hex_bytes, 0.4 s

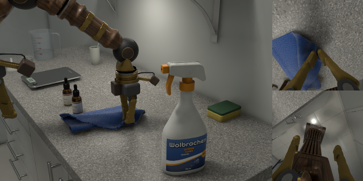R -279 284 521, 0 100 0, -19 0 -98, 100. L -31 437 838, 1 100 -2, 42 -2 -91, 3. Camera 1337, -1 38 92, 100 2 0

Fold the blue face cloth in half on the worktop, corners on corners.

8008008008008008000008716926546A87C4AA7F04
